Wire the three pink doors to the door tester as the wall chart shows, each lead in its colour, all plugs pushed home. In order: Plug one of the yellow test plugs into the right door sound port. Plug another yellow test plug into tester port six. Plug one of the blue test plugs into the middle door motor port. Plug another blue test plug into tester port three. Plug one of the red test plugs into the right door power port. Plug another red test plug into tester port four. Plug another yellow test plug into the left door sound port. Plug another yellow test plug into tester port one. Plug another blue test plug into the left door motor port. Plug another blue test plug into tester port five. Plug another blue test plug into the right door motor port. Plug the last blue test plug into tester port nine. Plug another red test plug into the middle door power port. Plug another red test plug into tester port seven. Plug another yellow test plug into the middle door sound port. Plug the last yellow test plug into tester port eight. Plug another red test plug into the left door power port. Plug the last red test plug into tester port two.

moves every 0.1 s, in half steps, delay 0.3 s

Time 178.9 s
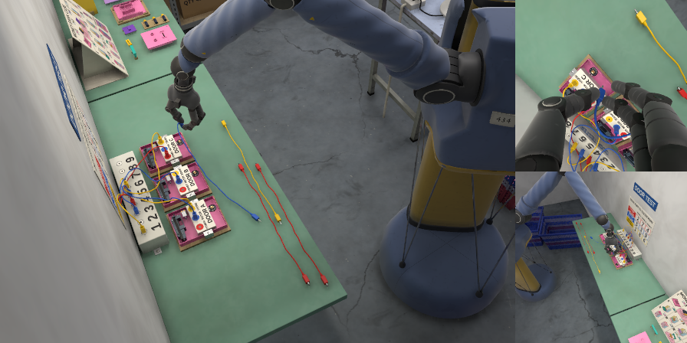C551 R407805555477597502587522456010t500487675i515526678m485512677e503651510

R442560493
R458562491
R480550495
R496528498
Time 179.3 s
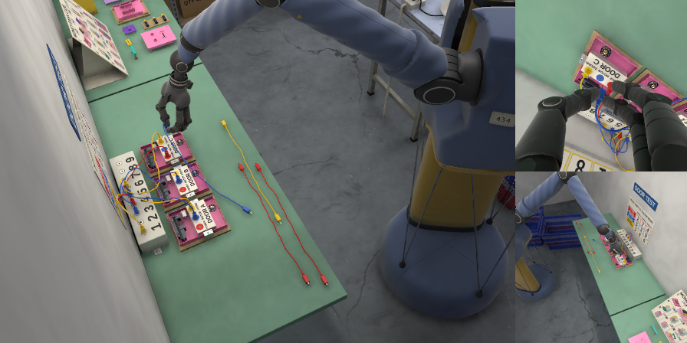C551 R396809554465592484577518439010t500487675i515526678m485512677e498657520

hold
hold
R502498500500500502500
R500498500
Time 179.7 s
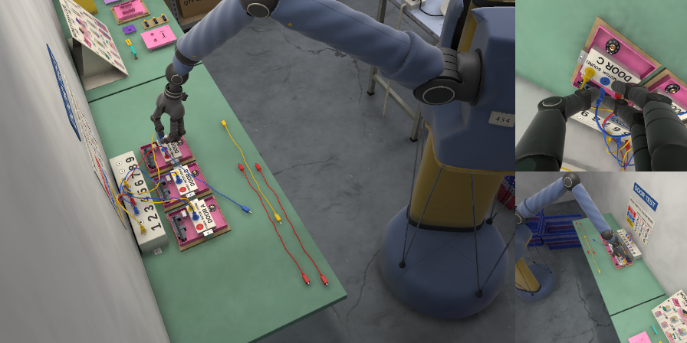C551 R390820553464592483576518438010t500487675i515526678m485512677e493665524

Ri500492500
Ri500485495
Ri500485495
Ri500485494
